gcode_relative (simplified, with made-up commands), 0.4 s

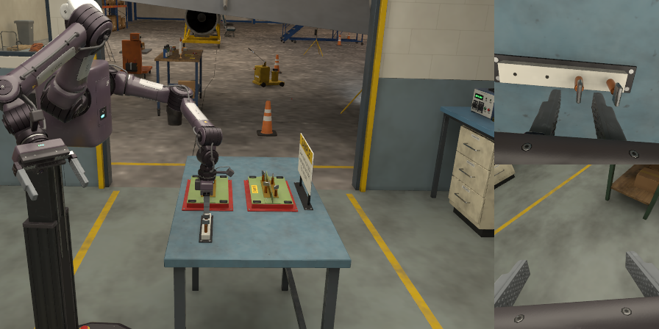R 227 -674 444, 59 -54 -60, -67 -74 1, 110. L 496 30 99, -1 0 -100, 6 -100 0, 35. Base. Camera 653 -1698 853, 0 95 -31, 100 2 3

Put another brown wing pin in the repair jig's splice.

T1 G91 G1 X-0.1 Y0.8 Z0.4
T2 G91 G1 X0.7 Y-3.1 Z-20.1 A-0.2 B-0.1 C0.2 S35.3
